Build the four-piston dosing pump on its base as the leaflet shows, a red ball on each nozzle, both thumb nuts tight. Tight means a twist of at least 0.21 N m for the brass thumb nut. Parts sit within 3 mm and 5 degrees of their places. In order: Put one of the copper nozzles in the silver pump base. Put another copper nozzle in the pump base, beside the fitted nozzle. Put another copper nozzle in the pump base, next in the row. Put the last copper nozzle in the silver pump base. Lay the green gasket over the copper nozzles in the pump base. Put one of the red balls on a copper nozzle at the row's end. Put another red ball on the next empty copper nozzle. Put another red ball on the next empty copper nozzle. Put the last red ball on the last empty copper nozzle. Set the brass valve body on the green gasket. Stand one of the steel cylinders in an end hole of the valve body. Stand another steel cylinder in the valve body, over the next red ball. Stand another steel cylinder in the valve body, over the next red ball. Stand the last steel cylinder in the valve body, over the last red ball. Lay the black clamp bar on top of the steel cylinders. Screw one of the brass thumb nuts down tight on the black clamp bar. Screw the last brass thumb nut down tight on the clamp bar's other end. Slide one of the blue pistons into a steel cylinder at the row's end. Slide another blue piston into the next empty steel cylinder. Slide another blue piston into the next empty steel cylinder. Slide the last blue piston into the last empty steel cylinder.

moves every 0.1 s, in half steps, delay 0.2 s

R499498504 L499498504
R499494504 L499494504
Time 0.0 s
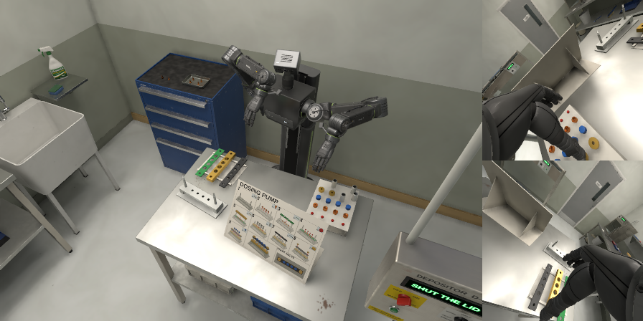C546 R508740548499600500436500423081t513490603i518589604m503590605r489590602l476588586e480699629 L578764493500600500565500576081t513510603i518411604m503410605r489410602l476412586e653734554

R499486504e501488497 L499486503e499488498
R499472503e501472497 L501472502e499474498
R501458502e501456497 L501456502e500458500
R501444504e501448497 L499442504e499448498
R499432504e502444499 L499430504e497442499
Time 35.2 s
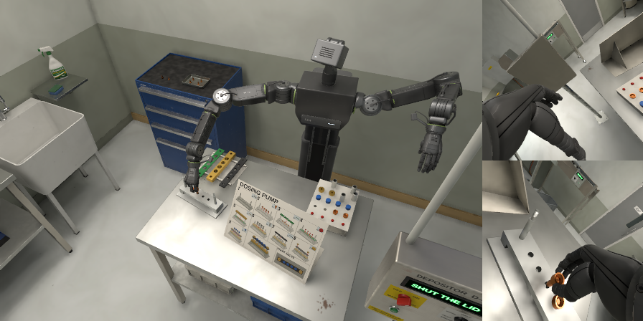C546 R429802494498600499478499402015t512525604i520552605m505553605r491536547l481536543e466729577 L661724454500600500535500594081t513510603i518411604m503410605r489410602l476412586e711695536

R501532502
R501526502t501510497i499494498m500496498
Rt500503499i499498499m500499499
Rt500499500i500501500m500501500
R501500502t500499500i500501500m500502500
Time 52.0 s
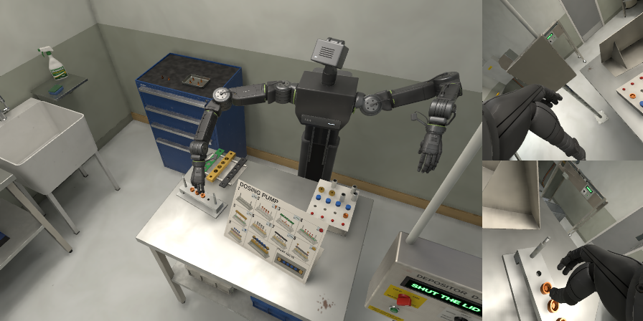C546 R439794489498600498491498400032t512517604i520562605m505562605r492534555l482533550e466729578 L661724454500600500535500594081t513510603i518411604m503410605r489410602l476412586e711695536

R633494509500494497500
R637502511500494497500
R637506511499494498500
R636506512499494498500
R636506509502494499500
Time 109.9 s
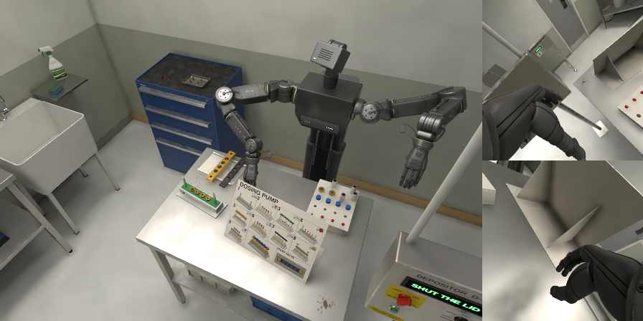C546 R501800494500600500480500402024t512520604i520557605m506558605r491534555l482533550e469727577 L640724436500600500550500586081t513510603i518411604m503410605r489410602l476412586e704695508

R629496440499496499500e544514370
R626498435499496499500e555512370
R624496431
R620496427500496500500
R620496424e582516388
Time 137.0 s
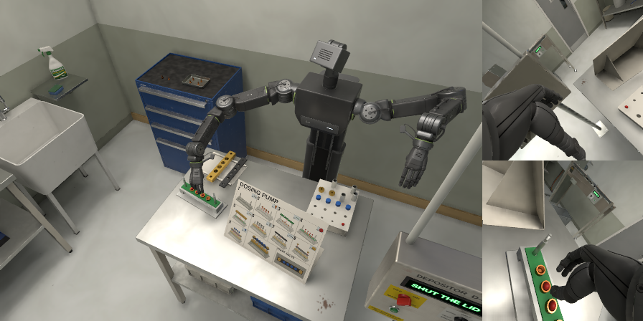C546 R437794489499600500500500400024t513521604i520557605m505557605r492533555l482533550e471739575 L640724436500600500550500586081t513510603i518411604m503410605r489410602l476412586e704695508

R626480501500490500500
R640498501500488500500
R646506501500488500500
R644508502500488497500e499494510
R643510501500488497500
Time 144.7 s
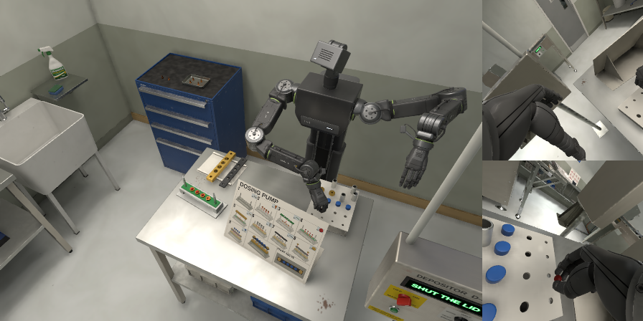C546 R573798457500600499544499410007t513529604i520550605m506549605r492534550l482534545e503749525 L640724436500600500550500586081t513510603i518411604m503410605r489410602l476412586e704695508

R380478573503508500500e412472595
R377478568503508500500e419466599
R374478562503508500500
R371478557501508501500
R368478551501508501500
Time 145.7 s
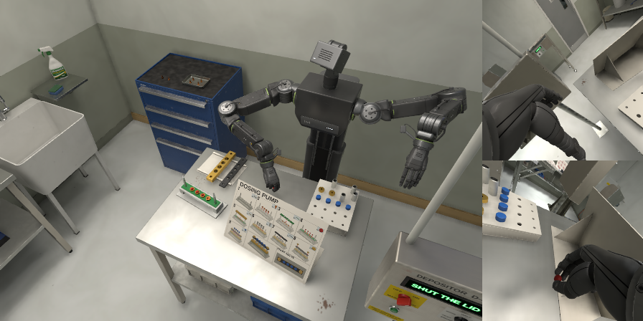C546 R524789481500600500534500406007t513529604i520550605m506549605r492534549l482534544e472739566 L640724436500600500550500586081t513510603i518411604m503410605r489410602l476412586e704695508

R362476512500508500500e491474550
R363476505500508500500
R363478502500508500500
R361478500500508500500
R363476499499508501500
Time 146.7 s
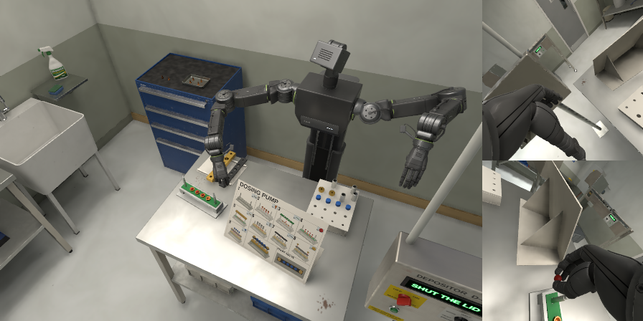C546 R464780484501600500523500403007t513529604i520550605m506549605r492534549l482534544e469733578 L640724436500600500550500586081t513510603i518411604m503410605r489410602l476412586e704695508

R426570502500510500500
R459598502500510503500
R483606503500508503500
R496598504500506503500
R501578501
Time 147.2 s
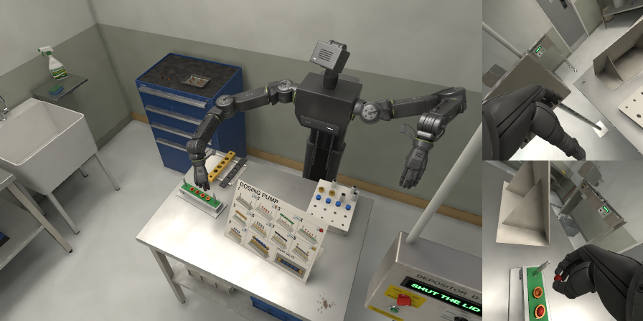C546 R444788483501600500516500401007t513529604i520550605m506549605r492534549l482534544e471736571 L640724436500600500550500586081t513510603i518411604m503410605r489410602l476412586e704695508

R501554501
R501532501500502500500
hold
hold
hold
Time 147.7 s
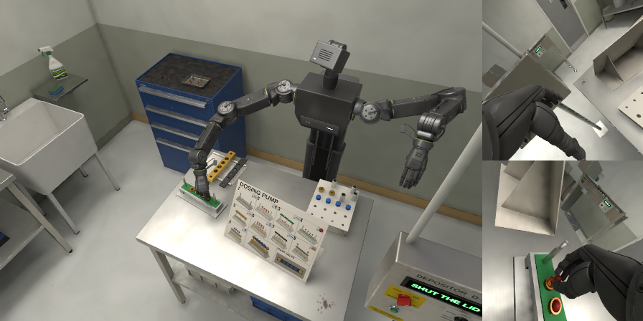C546 R443804483500600500514500401007t513529604i520550605m506549605r492534549l482534544e473743568 L640724436500600500550500586081t513510603i518411604m503410605r489410602l476412586e704695508

R503500503
hold
hold
Rt502505499i499496500m499497499r500501499l500501500
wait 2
R503498503
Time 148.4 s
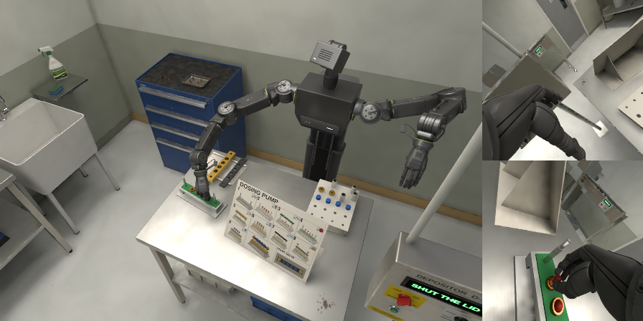C546 R443805483500600500513500401007t513529604i520550605m505549605r492535549l482534544e473744568 L640724436500600500550500586081t513510603i518411604m503410605r489410602l476412586e704695508

Rt500506498i499495498m500498499
hold
R501498501
hold
hold
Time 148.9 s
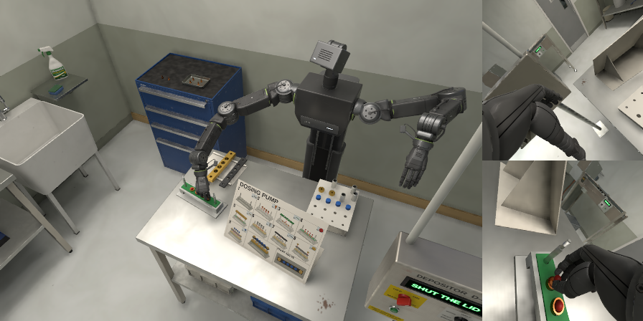C546 R443805483500600500513500401006t514529604i520549605m505547604r492535549l482535544e473744569 L640724436500600500550500586081t513510603i518411604m503410605r489410602l476412586e704695508

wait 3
R502500504
R500502506
R499508507
R500514506t500505499i499496499m500499500
Rt500502500i500499500
Rt500499500i500501500m500501500
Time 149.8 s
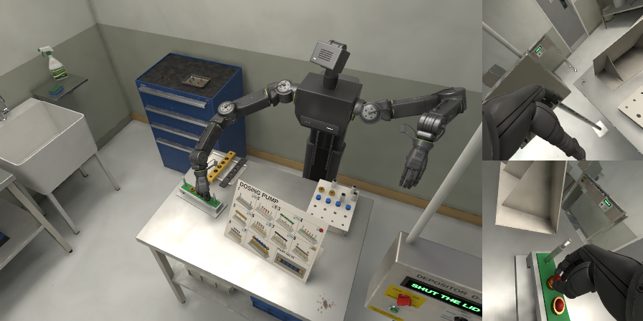C546 R443805483501600500513500401006t513529604i520549605m505547604r492535549l482535544e473744569 L640724436500600500550500586081t513510603i518411604m503410605r489410602l476412586e704695508

Rt500499500i500501500m500501500
Rt500498500i500502500m500502500
Rt500497500i500503500m500503500
Rt500494500i500506500m500507500r500500501l500500501
Ri500506500m500507501r500499504l500500502
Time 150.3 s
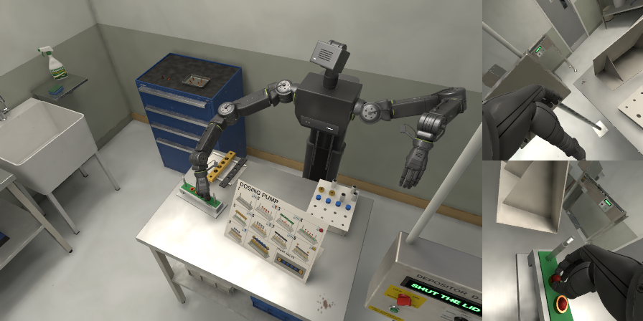C546 R443807484501600500513500401010t513528605i520551606m505548605r492535549l482535544e473745569 L640724436500600500550500586081t513510603i518411604m503410605r489410602l476412586e704695508

Rm500506501l500498504
Rr500500503
Rt500499500r500500502l500500502
Rr500500502l501500501
Rm501501500l501500501
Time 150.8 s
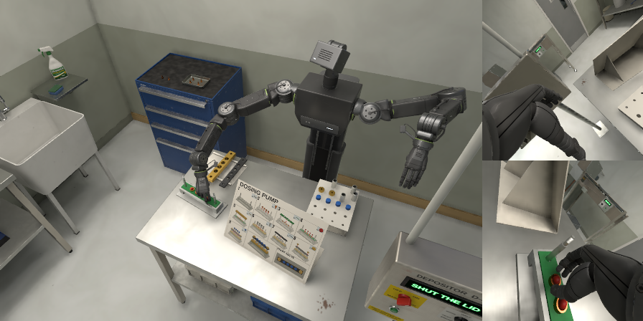C546 R443807484501600500513500401023t513522605i520558606m505557605r492535553l482533548e473745569 L640724436500600500550500586081t513510603i518411604m503410605r489410602l476412586e704695508

Rl501499502
Rr500500501
Rl500500501
Rr500499501
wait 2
R501492501t500495500i499505500m500505500
R500482503t500489500i499510500m500511500
R500464506t500486500i500513500m500513500
R500450511500498500500
R498442526500492500500
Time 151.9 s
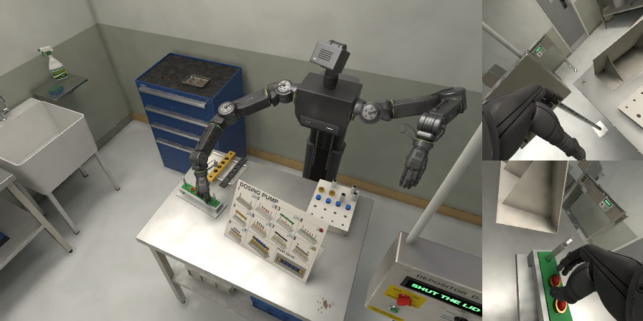C546 R443806484501600500513500401028t513519605i520560606m506560605r492534555l482533550e473744569 L640724436500600500550500586081t513510603i518411604m503410605r489410602l476412586e704695508

R494444544500484500500
R490460574500474500500e488476550
R485480599500464500500
R486500616500458500500
R490512620499456499500
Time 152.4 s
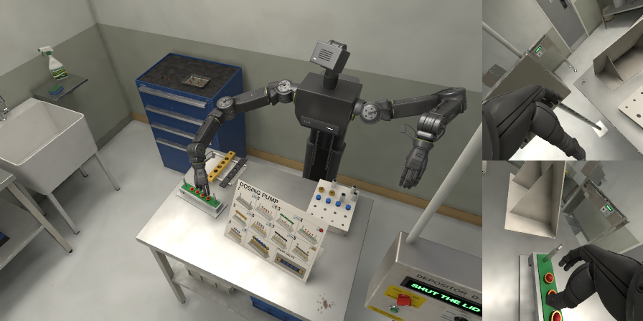C546 R442796490500600500520500402052t513507605i520571606m506571605r492533555l482533550e471740576 L640724436500600500550500586081t513510603i518411604m503410605r489410602l476412586e704695508

R501516617499456499500
R513518614499456499500
R528518610501456499500
R541518608501456499500
R553520603501456499500
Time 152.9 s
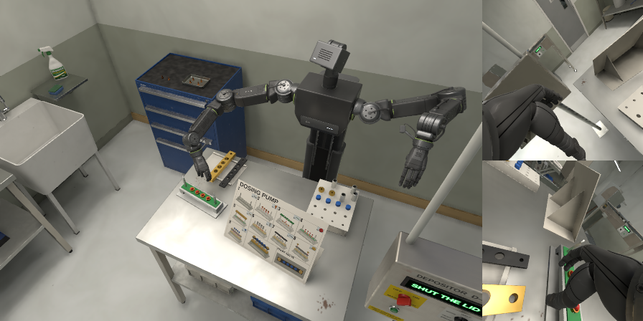C546 R441797513499600499549500413052t513507605i520571606m506571605r492533555l482533550e470739590 L640724436500600500550500586081t513510603i518411604m503410605r489410602l476412586e704695508

R562520600501456499500
R563522593501460499500
R557524585501462499500
R544528570500468497500
R532530553500474497500
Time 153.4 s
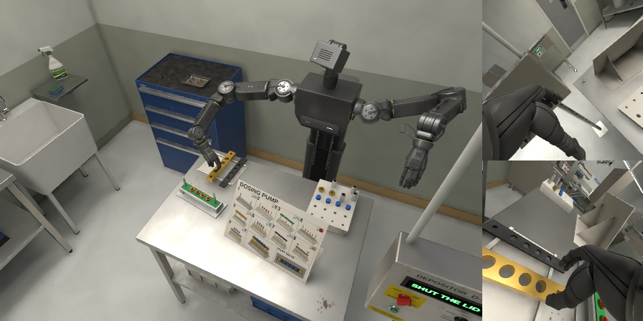C546 R450802534499600500573501431052t513507605i520571606m506571605r492533555l482533550e472735605 L640724436500600500550500586081t513510603i518411604m503410605r489410602l476412586e704695508

R521528536501480499500
R512522522500486500500
R506514514
hold
hold
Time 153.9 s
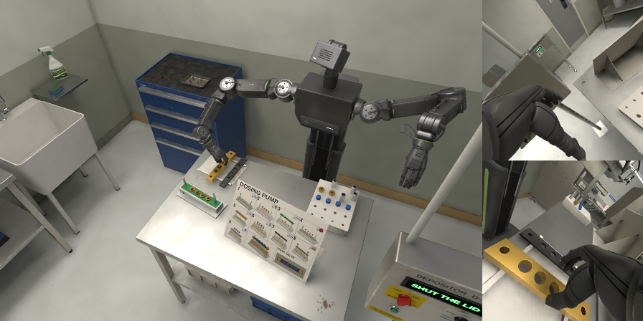C546 R457807544499600500584500446052t513507605i520571606m506571605r492533555l482533550e474734610 L640724436500600500550500586081t513510603i518411604m503410605r489410602l476412586e704695508

hold
hold
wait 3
R501504501501500499500
R501512501
R501522501
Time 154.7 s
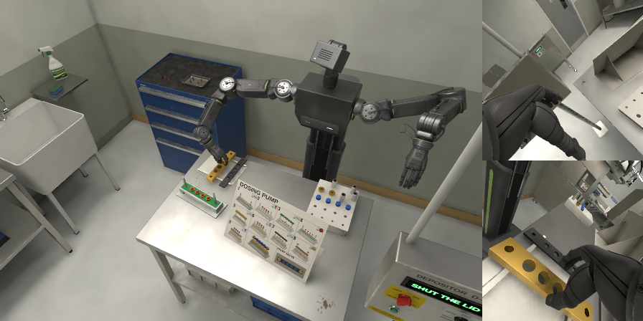C546 R457808545499600500585500447052t513507605i520571606m506571605r492533555l482533550e474734610 L640724436500600500550500586081t513510603i518411604m503410605r489410602l476412586e704695508

R501528501
R501534501
R501534501t500504500i500498500m500497500
R501530501t500509500i500493500m500491500
R501522501t500513500i500489500m500488500
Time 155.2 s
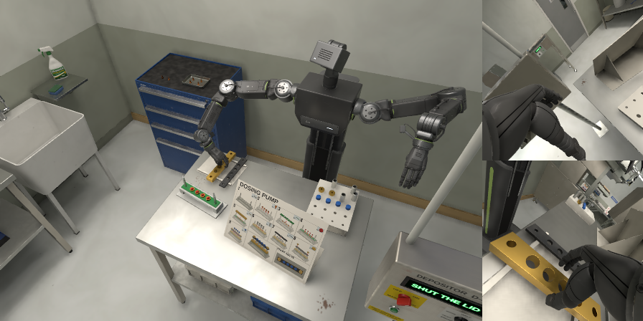C546 R457813545500600500585500447052t513507605i520571606m506571605r492533555l482533550e474736608 L640724436500600500550500586081t513510603i518411604m503410605r489410602l476412586e704695508

R500516503t500512500i500489500m500488500
R501510501t500498500i500487500m500491500
Rt500507499i499496499m499496498
Rt502523494i498491497m499490496r500500498l500500498
Rt504538486i498486495m499486493
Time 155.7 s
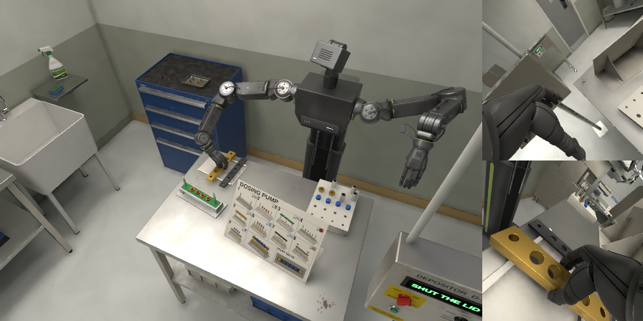C546 R457817545500600500585500447036t513512605i521561607m506561606r492533555l482533550e473738607 L640724436500600500550500586081t513510603i518411604m503410605r489410602l476412586e704695508

Rt504540485i498483495m499483493r500500497l501500498
Rt504539485i498480495m499481493l501500498
Ri498480494m499480492r500500498
Rr500500498l500500498
Rr500500498l500500498
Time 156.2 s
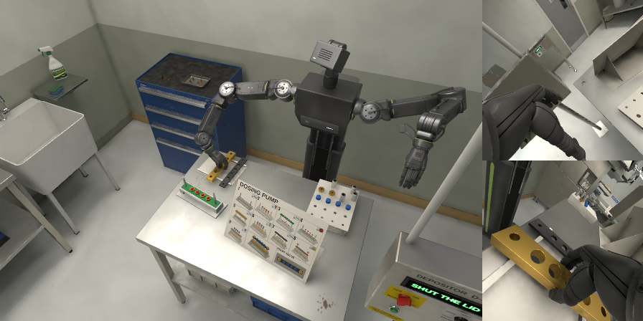C546 R457818545500600500585500447034t513516604i520562605m505562605r492533553l483533548e473739607 L640724436500600500550500586081t513510603i518411604m503410605r489410602l476412586e704695508

hold
Rm499481493r500500498l500500498
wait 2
Rr500501498l500501499
hold
R501498501
R501496501
R501492501r499501499l500501499
R501488501
R501484501
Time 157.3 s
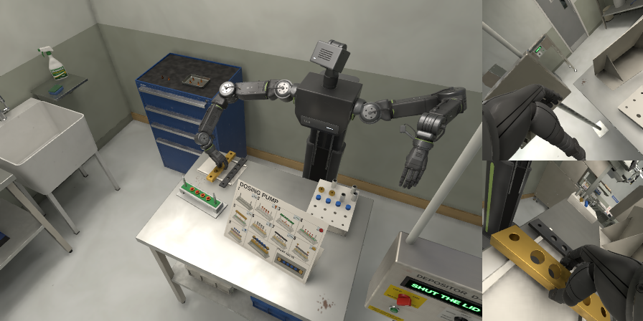C546 R457818545500600500585500447034t513515605i521561605m505562605r492534548l482534544e473739607 L640724436500600500550500586081t513510603i518411604m503410605r489410602l476412586e704695508

R501482501
R501480501
R503478500
hold
R504484501
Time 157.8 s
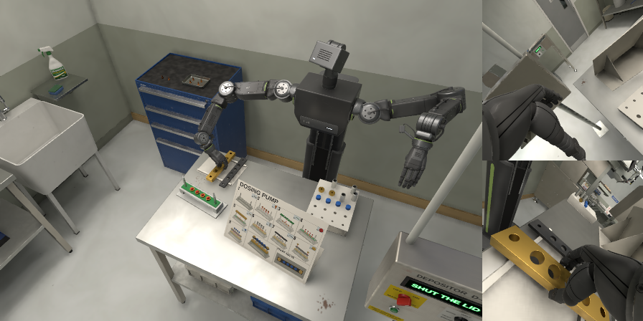C546 R457817545500600501585500447034t513515605i521561605m505562605r491535547l482535543e473738607 L639724436500600500550500586081t513510603i518411604m503410605r489410602l476412586e704695508

hold
R503480500
R503480500
hold
hold
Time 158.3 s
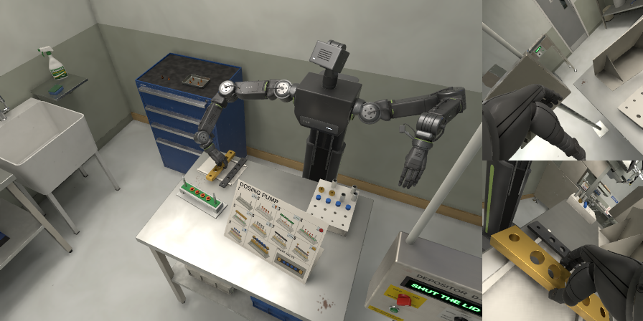C546 R457815545500600500585500447034t513515605i521561605m505562605r491535547l482535543e474737608 L639724436500600500550500586081t513510603i518411604m503410605r489410602l476412586e704695508

hold
hold
hold
hold
R506488500
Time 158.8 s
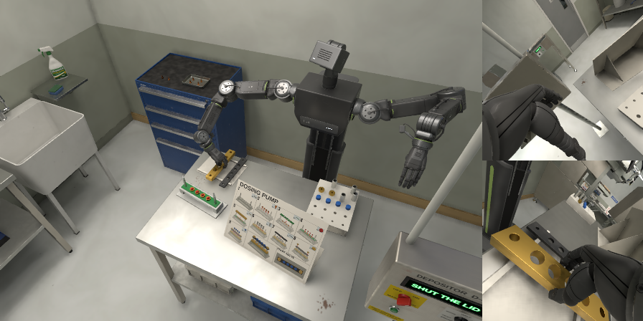C546 R457814545500600500585500447034t513515605i521561605m505562605r491535547l482535543e474737608 L639724436500600500550500586081t513510603i518411604m503410605r489410602l476412586e704695508

hold
hold
hold
R504486498
R503482497500504500500
R501476493500508500500
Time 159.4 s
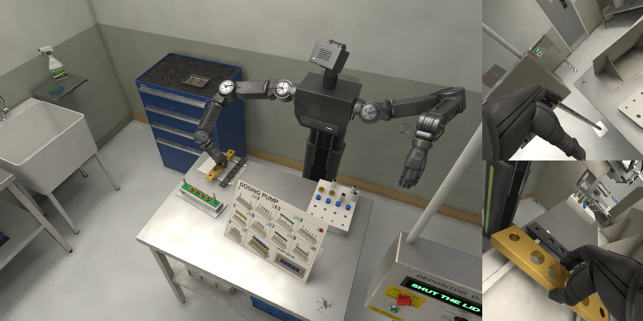C546 R457814545500600500585500447034t513515605i521561605m505562605r491535547l482535543e474737608 L639724436500600500550500586081t513510603i518411604m503410605r489410602l476412586e704695508

R500468489500514500500
R497458483500522500500
R495452476500528500500
R494446469501532501500
R496444463501534501500
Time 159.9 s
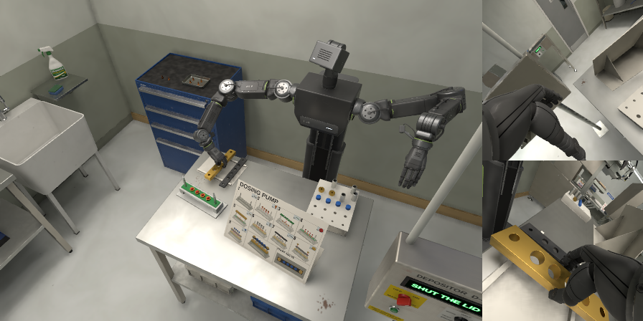C546 R456811543501600501581500441034t512515605i521561605m505562605r491535547l482535543e474736609 L639724436500600500550500586081t513510603i518411604m503410605r489410602l476412586e704695508

R496444458500536500500
R499446455500538500500
R502450452499538501500
R503452448499538501500
R504456446499538501500
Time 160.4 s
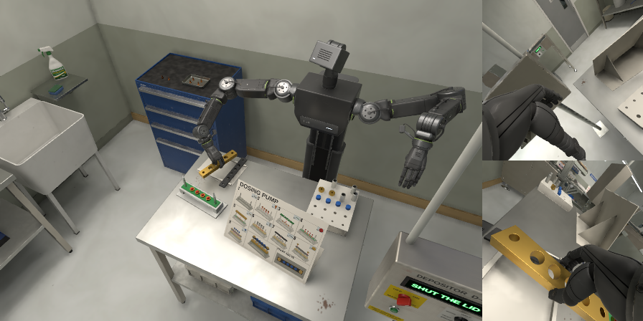C546 R455802535501600501564501423034t512515605i521561605m505561605r491535547l482535543e474733610 L639724436500600500550500586081t513510603i518411604m503410605r489410602l476412586e704695508

R504458443500538500500e493492485
R506460442500538500500
R503460442501538501500
R499460446500538503500
R495460448500538503500
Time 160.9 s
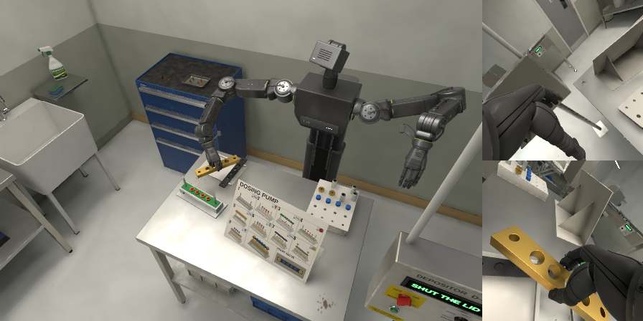C546 R454795524501600501540501409034t512515605i521561605m505562605r491535547l482535543e473732608 L639724436500600500550500586081t513510603i518411604m503410605r489410602l476412586e704695508

R488460449499538501500t505539484i497480494m500481492r500501500
R483460451500536500500
R478462454500538500500
R475462457499538501500
R469460460500538503500
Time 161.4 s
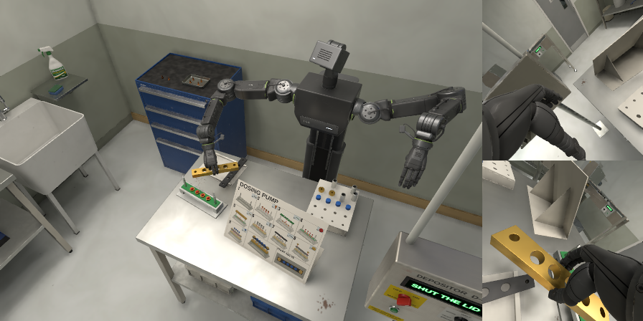C546 R452789513501600502514502401034t513515605i520561605m505562605r491536547l482535543e472733603 L639724436500600500550500586081t513510603i518411604m503410605r489410602l476412586e704695508

R465460461500538503500
R461460463500538503500
R460462464499538501500
R460464464499538501500
R461470466501538501500
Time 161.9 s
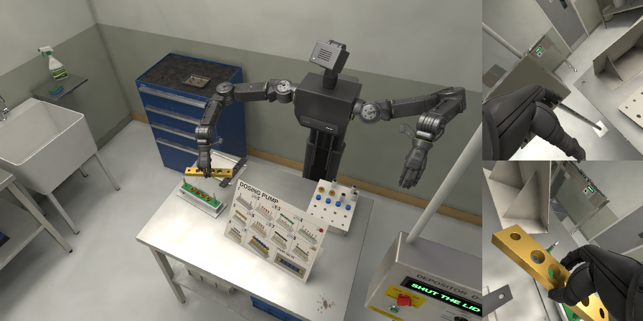C546 R446784505501600502490502401034t513515605i520562605m505562605r491536547l482535543e470733596 L639724436500600500550500586081t513510603i518411604m503410605r489410602l476412586e704695508

R464480465501538501500
R468490467501536501500
R474502469500536503500
R481508474500534503500
R487512479500528503500t503538484
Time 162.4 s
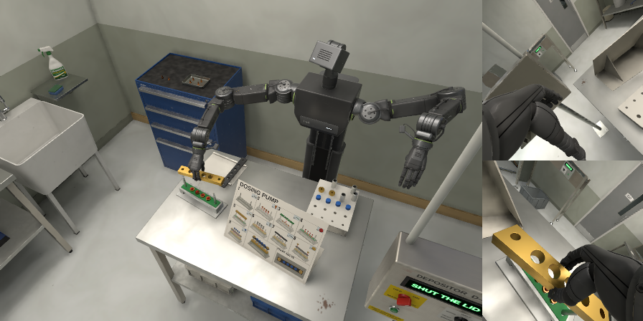C546 R436781496502600502461503408034t513515605i520562605m505562605r491536547l482535543e469734587 L639724436500600500550500586081t513510603i518411604m503410605r489410602l476412586e704695508

R491512483500522503500
R497510489500516503500
R498504493499512501500
hold
R503492500
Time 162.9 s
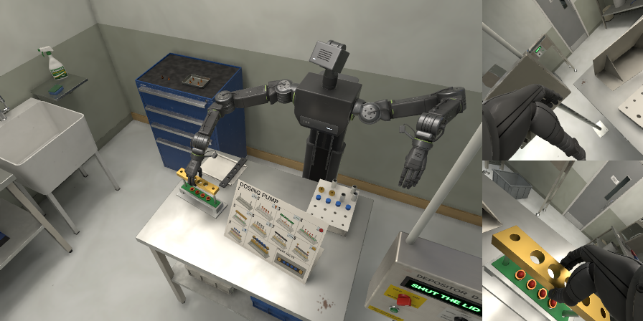C546 R432785491501600502444502417034t513515605i520562605m505562605r491536547l482535543e470736581 L639724436500600500550500586081t513510603i518411604m503410605r489410602l476412586e704695508

hold
hold
hold
hold
hold
